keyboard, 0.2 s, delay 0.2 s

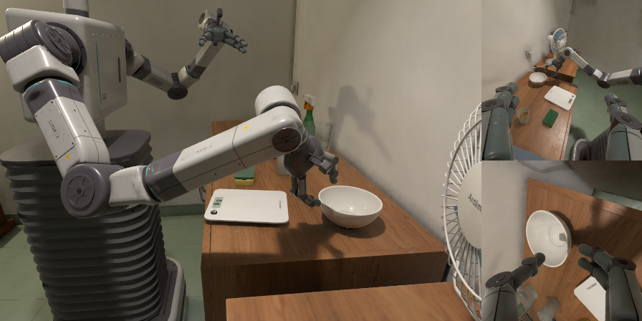R 183 300 577, 51 82 26, -73 57 -38, 49, tips 0 -34 145, 12 33 146, -12 32 146. L -59 -15 1037, 27 36 -89, -94 -10 -33, 126, tips 0 75 145, 12 -74 147, -12 -74 147. Camera 1220, -1 37 93, 100 2 0

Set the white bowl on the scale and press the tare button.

R> d10 f27 w7 x27 thumb 0 6 0 index 0 -6 0 middle 0 -6 0
